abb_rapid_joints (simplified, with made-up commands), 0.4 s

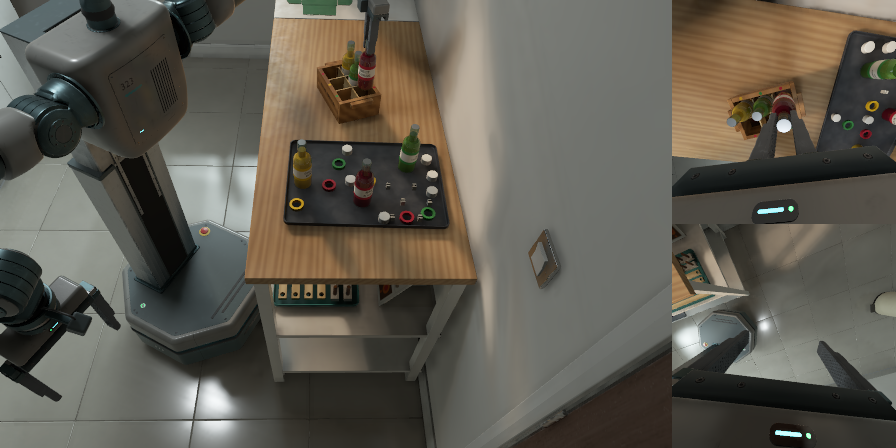R joints 5 102 6 113 105 -95 24, 414 -549 1152, 0 0 -100, 0 -100 0, 128. L joints 107 88 -94 105 -86 103 60, 442 599 1109, 0 -1 -100, 68 -73 0, 24. Torso joints 762. Base. Camera 904 -629 1941, -24 54 -80, 89 45 4
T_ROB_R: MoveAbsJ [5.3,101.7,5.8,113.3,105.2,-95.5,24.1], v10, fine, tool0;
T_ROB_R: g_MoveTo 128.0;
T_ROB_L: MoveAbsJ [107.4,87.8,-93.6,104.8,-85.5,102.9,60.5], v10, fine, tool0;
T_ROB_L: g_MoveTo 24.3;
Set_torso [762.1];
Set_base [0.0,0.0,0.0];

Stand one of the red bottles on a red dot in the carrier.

T_ROB_R: MoveAbsJ [5.5,101.5,5.7,113.3,105.1,-95.6,24.1], v10, fine, tool0;
T_ROB_L: MoveAbsJ [106.9,88.1,-93.8,105.0,-85.8,102.4,60.3], v20, fine, tool0;
T_ROB_L: g_MoveTo 0.4;
